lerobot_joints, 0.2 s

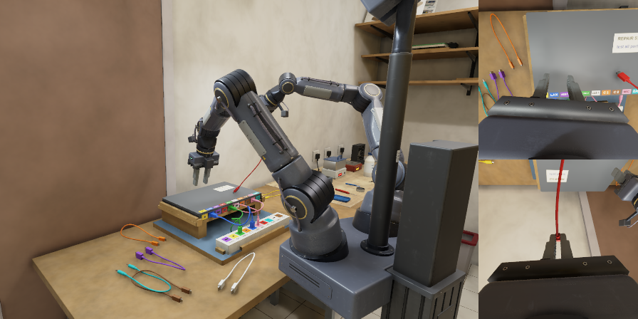R joints -1 37 57 77 -68 60 -140, 580 35 436, 66 31 -69, -39 92 4, 9. L joints 12 29 14 89 -36 52 23, 555 280 210, 26 3 -97, 13 -99 0, 36. Torso joints 585. Base. Camera -485 773 543, 82 -53 -21, -54 -84 2
{"right_j1.pos": -0.8, "right_j2.pos": 36.6, "right_j3.pos": 57.3, "right_j4.pos": 77.2, "right_j5.pos": -67.6, "right_j6.pos": 59.8, "right_j7.pos": -140.0, "right_grip.pos": 8, "left_j1.pos": 12.3, "left_j2.pos": 28.5, "left_j3.pos": 13.9, "left_j4.pos": 89.2, "left_j5.pos": -35.7, "left_j6.pos": 52.1, "left_j7.pos": 23.4, "left_grip.pos": 32, "t1.pos": 585.2, "forward.pos": 0.0, "left.pos": 0.0, "turn_left.pos": 0.0}

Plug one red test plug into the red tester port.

{"right_j1.pos": 4.4, "right_j2.pos": 34.8, "right_j3.pos": 57.3, "right_j4.pos": 82.0, "right_j5.pos": -63.2, "right_j6.pos": 63.9, "right_j7.pos": -138.9, "right_grip.pos": 0, "left_j1.pos": 4.6, "left_j2.pos": 31.2, "left_j3.pos": 11.3, "left_j4.pos": 88.2, "left_j5.pos": -39.6, "left_j6.pos": 54.5, "left_j7.pos": 43.1, "left_grip.pos": 32, "t1.pos": 585.6, "forward.pos": 0.2, "left.pos": 0.0, "turn_left.pos": 0.0}
